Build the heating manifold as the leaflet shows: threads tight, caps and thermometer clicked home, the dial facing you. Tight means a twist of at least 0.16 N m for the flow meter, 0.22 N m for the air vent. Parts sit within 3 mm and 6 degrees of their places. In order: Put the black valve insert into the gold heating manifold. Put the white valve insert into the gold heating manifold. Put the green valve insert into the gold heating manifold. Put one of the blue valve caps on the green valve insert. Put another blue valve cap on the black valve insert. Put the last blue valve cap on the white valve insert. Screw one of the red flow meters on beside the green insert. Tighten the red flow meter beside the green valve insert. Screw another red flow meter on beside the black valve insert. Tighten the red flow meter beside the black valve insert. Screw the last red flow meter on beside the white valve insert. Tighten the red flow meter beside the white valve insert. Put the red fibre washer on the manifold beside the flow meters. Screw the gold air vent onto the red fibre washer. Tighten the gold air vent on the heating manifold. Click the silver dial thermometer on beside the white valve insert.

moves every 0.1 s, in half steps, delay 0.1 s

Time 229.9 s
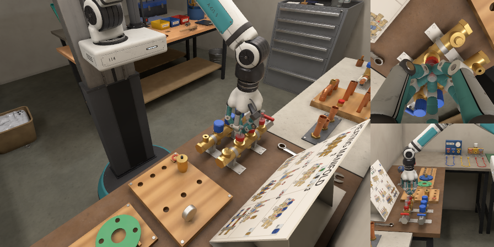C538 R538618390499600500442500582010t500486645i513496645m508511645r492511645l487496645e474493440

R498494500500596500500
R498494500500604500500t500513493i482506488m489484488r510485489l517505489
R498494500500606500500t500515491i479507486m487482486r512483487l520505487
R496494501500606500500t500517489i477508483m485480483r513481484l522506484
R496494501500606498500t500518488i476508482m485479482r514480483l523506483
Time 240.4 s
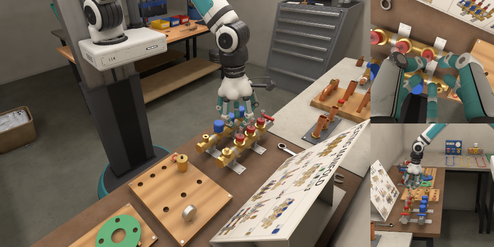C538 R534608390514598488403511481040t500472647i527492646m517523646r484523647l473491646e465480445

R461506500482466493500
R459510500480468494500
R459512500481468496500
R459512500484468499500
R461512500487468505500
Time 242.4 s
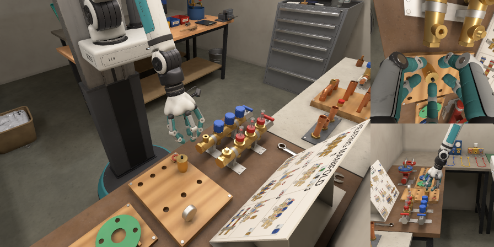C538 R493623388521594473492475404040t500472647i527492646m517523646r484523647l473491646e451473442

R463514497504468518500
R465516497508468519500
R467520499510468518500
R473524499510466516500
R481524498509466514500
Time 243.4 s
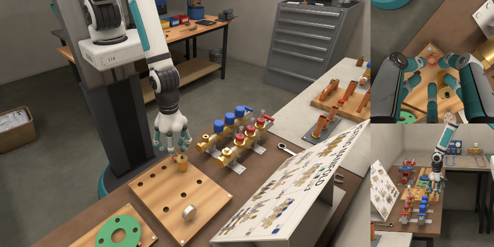C538 R482634388502600496556495417040t500472647i527492646m517523646r484523647l473491646e452482431

R498504500507490505500
hold
hold
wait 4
R500498500
hold
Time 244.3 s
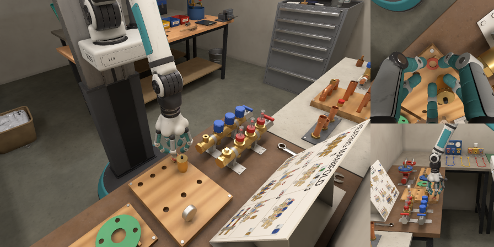C538 R482635388499600500561501421040t500472647i527492646m517523646r484523647l473491646e453484429

hold
hold
R498500498500516498500
R497502496500530498500
R497514496500522500500
R498526498
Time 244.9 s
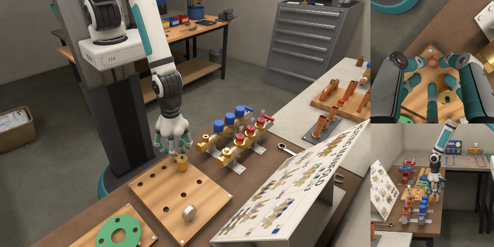C538 R482636387500600500552500414040t500472647i527492646m517523646r484523647l473491646e453484429

R498536500
R498538502
R496530503
R498518500
hold
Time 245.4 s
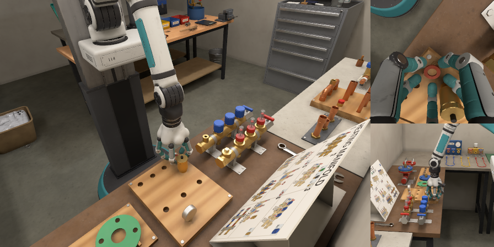C538 R482645387500600500549500413040t500472647i527492646m517523646r484523647l473491646e456491425

R498500500
Rt500502500i498500500m499499500r501498500l501500500
Rt500505500i495501500m497497500r503495500l505501500
Rt500505500
Rt500505500i495501500m497496500r504495500l505502500
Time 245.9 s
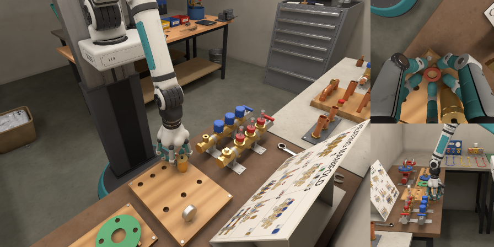C538 R482646387500600500549500413035t500475647i525492647m515521647r485521647l475492647e456492425

Rt500505500i495502500m497496500r501499499l499500500
Ri499500500m497496500l499500499
Rt500502498i495502497m498497498r504494497l506502497
Rt500505497i490503495m496493496r507489495l512504495
Rt500506496i489503495m495492495r507488495l513505495
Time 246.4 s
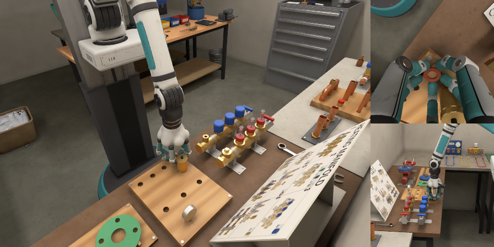C538 R482646387500600500549500413027t500479646i522493646m512518646r488519647l476492646e456491425

Rt500507496i490503495m495493495l512504495
Rt500509496i490503495m494492495r505489495l511504495
Rt500509495r505489494l509503496
Rt500510495i490503495m494492495r506488493l511503495
Rt500511495m494491495r506487493
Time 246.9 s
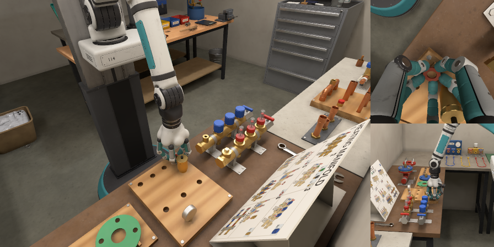C538 R482645387500600500549500413025t500479646i519494645m511516645r489517646l480493645e456491425

R498496502
R498486502
R498476500
R498464500
R498452500i494502497m497495497r505494496l507503497
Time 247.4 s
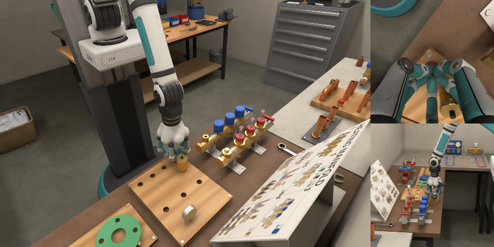C538 R482642387500600500549500413007t500488642i512496642m507509641r493508642l488495642e455489426

R500442500i495502498
R506450499500496500500t500492504i509497505m505508505r495508505l491498505
R506476499i508498505r494509505l492498505
Rt500494504m504506504r495507504
hold
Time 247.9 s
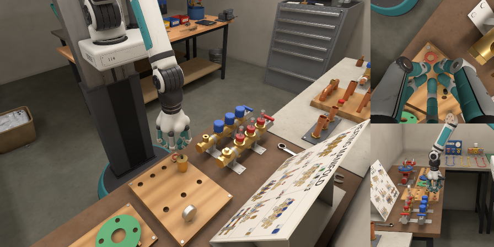C538 R483632387500600500550500414020t500482645i517494645m511515645r490514645l483494646e452482431

R498498500m500500501
R498492500
R498478500
R496468503500496500500
R496472503500484500500
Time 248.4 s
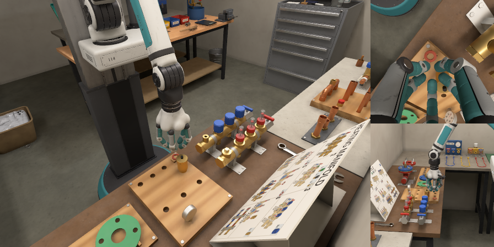C538 R483629387500600500551500414022t500481647i518494646m511516647r489515646l482494646e452481432

R496482503500474500500
R496490503500468500500
R496492501500466500500
R498492500500466500500
R498494502500464500500
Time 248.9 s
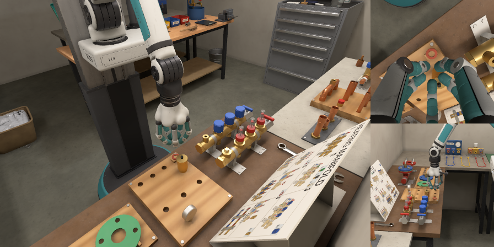C538 R482625387500600500572500430022t500481647i518494646m511516647r489515646l482494646e450478434

R496494503500464500500
R496494503500466500500
R496492503500466500500
R496492503500464500500
R496494501500464500500
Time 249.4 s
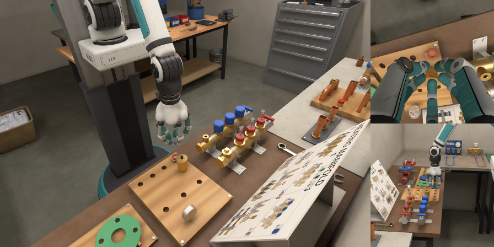C538 R482623388500600500591500458022t500481647i518494646m511516647r489515646l482494646e449477435

R496494501500466500500
R498492500500466500500
R498492502500466500500
R496494503500466498500
R496494503500470498500
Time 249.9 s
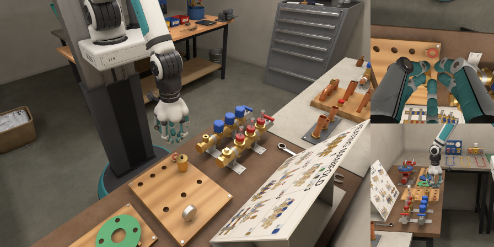C538 R482622388500600500600500490022t500481647i518494646m511516647r489515646l482494646e449476436

R496496503500478500500
R496498503500484500500
R498498500
hold
hold
